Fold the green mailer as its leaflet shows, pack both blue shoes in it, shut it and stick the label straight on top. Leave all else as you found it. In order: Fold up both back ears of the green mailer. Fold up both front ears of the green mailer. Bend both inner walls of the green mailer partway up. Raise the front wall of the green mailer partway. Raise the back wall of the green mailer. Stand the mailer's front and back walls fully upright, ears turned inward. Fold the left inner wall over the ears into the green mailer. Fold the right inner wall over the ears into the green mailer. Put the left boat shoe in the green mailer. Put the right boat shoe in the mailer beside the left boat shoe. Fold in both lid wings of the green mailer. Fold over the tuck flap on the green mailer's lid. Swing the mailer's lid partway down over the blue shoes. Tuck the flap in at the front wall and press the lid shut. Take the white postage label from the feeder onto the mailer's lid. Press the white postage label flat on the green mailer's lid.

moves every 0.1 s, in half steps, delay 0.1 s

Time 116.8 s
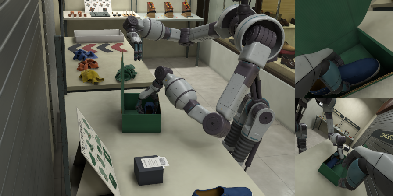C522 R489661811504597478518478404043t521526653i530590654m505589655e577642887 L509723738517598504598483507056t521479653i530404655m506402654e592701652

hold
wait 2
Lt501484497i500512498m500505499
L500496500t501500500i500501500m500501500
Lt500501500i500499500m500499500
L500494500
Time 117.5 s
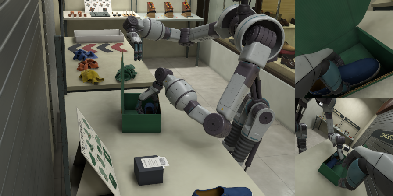C522 R489661811504597478518478404043t521526653i530590654m505589655e577642887 L509724738517598504598483507059t522482653i530403655m506401654e593702652

Lt500499500i500499500m500499500
Lt500499500m500499500
Lt500503500i500496500m500495500
Lm500496500
Li500498500m500498500
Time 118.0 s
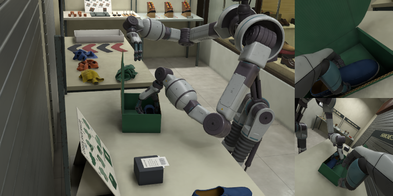C522 R489661811504597478518478404043t521526653i530590654m505589655e577642887 L509723738517598504598483507064t521483653i530400655m506397654e593702652

L500492500t500507500i500496500m500497500
L500482500t500511500i500493500m500493500
L500458500t500515499i500490500m500490500
L497436497498500499500t500517499i500489500m500489500
L493414483t500516498i500491500m500491500e459478496
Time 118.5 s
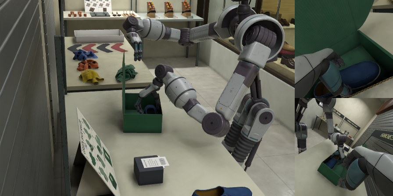C522 R489661811504597478518478404043t521526653i530590654m505589655e577642887 L509717738517598504598483507086t521496653i530390655m506388655e592701652

L493410462500498500500t500511499i500495500m500495500e463474485
L505426435500490500500t500503500m500499500e488480465
L520448412500482500500t500495501m500502500
L533470397498476499500t500493501
L539486393498472499500
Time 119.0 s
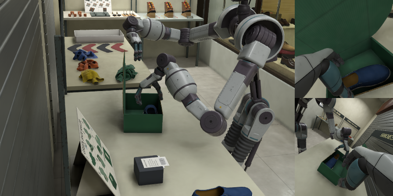C522 R489661811504597478518478404043t521526653i530590654m505589655e577642887 L511699723516599505597484516101t521505653i530384655m506383655e587696646

L541494391498470499500
L543494392498470499500
L543494392498468499500t500499500e563492436
L541494391498468499500e563488436
L541494391498470501500e562476427
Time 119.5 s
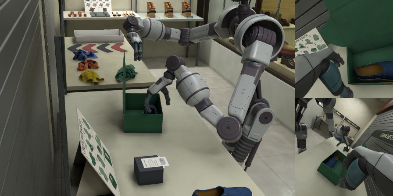C522 R489661811504597478518478404043t521526653i530590654m505589655e577642887 L522696695513599509590484541097t521501653i530384655m506383655e603696630

L543496392498470499500e562466419
L543498392498470499500e566460420
L541496391498470499500e571462432
L541498391496468499500e574462435
L541498391496468499500e571434417
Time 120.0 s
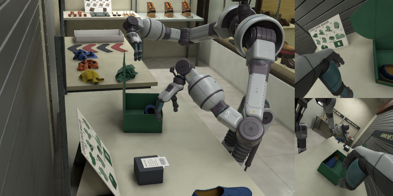C522 R489661811504597478518478404043t521526653i530590654m505589655e577642887 L532695667510599511575485564097t521501653i530384655m506383655e622689611

L541500393496470499500e567400395
L540498395498472499500e565374388
L542500396498470499500e570388413
L542498396498470499500e577412440
L541500400498472501500e575406447
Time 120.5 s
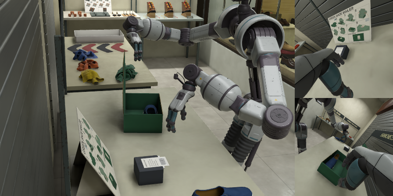C522 R489661811504597478518478404043t521526653i530590654m505589655e577642886 L543694640507599512555487582097t521501653i530384655m506383655e640664587

L539502407498474499500e565406453
L536500410498474499500
L534502408498474499500
L537504405496472499500
L541504400496472499500
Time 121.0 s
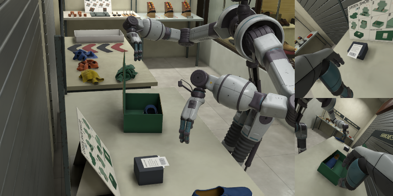C522 R489661811504597478518478404043t521526653i530590654m505589655e577642887 L552694616503599512534487593097t521501653i530384655m506383655e659647579

L543506394496470499500e570522525
L543508392496468499500e561520525
L543510392496468499500e553520525
L543512394496470499500e547520525
L543510394496470499500e539518522
